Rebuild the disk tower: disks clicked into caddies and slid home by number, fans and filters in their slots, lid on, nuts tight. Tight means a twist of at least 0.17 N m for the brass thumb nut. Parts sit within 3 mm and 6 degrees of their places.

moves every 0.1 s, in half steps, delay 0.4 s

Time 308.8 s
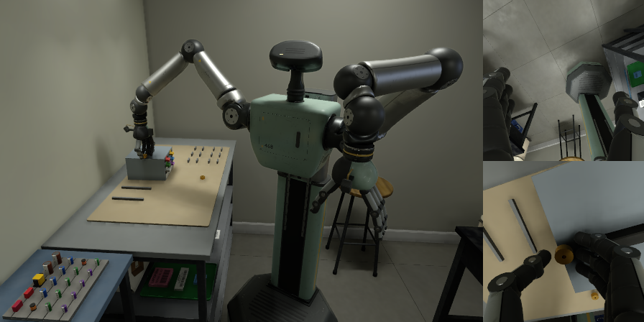C523 R384639606502600500514500599031t500475645i523522646m500524647r477523646e447519608 L559593402500600500417500555126t500576645i523426647m500426647r477426647e619517448

hold
hold
R503500501501504502500t500502500i500499500m500498500r500499500
R504500501501506502500t500505500i500496500m500495500r500495500
R504500501500506500500m500495500
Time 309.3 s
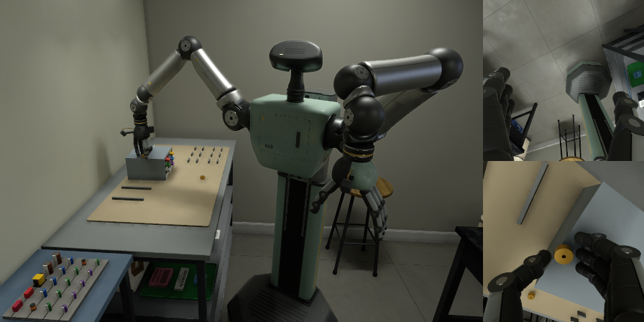C523 R384639606501600500444501583031t500475645i523522646m500524647r477523646e445516600 L559593402500600500417500555126t500576645i523426647m500426647r477426647e619517448

R503498501500510500500t500505500i500496500m500495500
R502498499500548500500t500505500i500496500m500496500r500496500
R502498499500590500500t500503499i500499500m500498499r500499500
R502500499498610501500t500505498i500499499m500497498r500498499
R503498501500612500500t500508497i500498499m500495498r500497499
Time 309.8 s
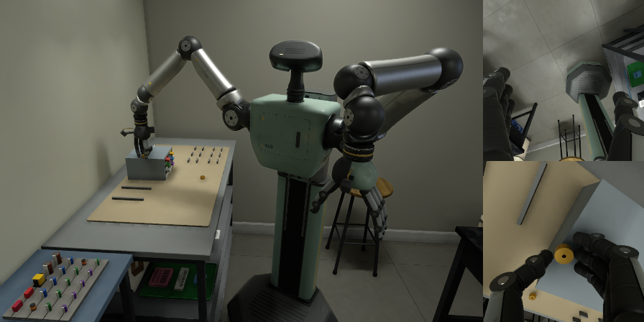C523 R384639606501600500447501585025t500478645i523520646m500520647r477520646e446516600 L559593402500600500417500555126t500576645i523426647m500426647r477426647e619517448

R503498501500614500500t500507497
R501498502500614500500t500508497i500497499m500493498r500497499
R503498503502612499500
R503498503502614499500t500507498i500498500
R503498503500614500500
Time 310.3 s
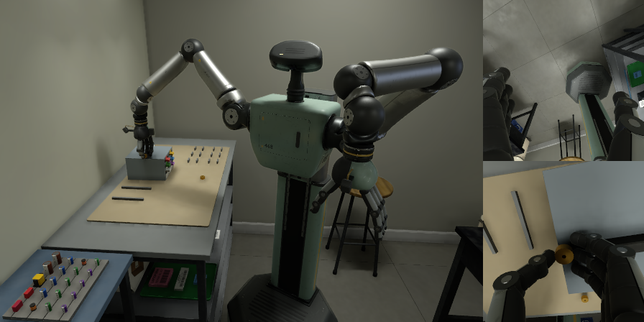C523 R384639606501600499521500598019t500482644i523517645m500519646r477516646e447520609 L559593402500600500417500555126t500576645i523426647m500426647r477426647e619517448

R504498505500614500500
R506498505500614500500r500499500
R505498503502614499500
R505498503502614499500t500508497
R507498502500614500500
